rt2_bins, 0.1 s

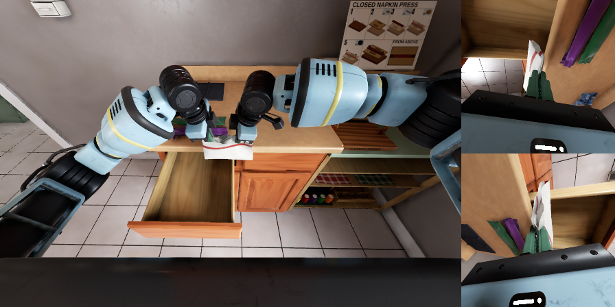R 544 -25 1013, 30 18 -94, -95 -2 -31, 4. L 536 69 1027, 31 -17 -94, 95 -5 32, 3. Base. Head 0 49. Camera 158 0 1375, 66 0 -75, 0 -100 0

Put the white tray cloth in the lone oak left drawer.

0 128 128 128 128 128 128 241 128 128 128 128 128 128 255 127 141 128 128 128
